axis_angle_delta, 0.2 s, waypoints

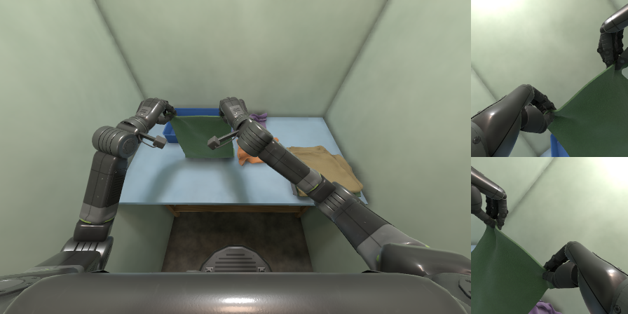R 537 44 308, 63 25 -73, 68 27 68, 0, tips 15 41 125, 22 52 126, 4 52 125, -12 47 122, -28 49 109. L 539 234 306, 66 -17 -73, -71 18 -68, 0, tips 14 -47 121, 23 -55 126, 3 -55 125, -13 -48 122, -28 -50 109. Base. Head 0 52. Camera 68 1 666, 61 0 -79, 0 -100 0

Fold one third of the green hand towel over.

right position: -4.0 0.0 -3.9; rotation: -0.38 0.92 -0.02 3.7; thumb: 0.4 3.5 -1.8; index: -0.4 -2.2 -1.0; middle: 0.1 -0.8 -0.4; ring: 0.0 0.1 0.0; little: 0.0 0.0 0.0
left position: -3.9 0.0 -3.9; rotation: 0.26 0.97 0.00 3.7; thumb: 0.5 -2.3 -1.3; index: -0.4 2.0 -0.9; middle: 0.2 0.8 -0.4; ring: 0.0 0.0 0.0; little: 0.0 0.0 0.0
base: 0.0 -0.1 0.0
